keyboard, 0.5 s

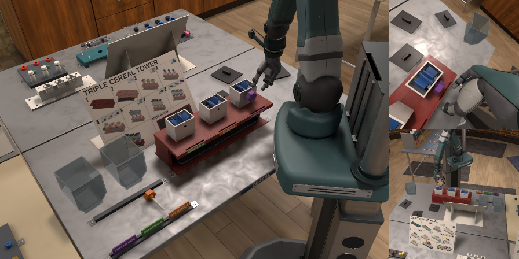R 205 790 1128, -51 81 -27, 68 58 45, 27, tips 15 18 124, 15 76 125, 6 43 74. Base. Camera 1811, -3 66 75, 100 4 0

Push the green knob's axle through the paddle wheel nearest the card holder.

> d4 r3 s3
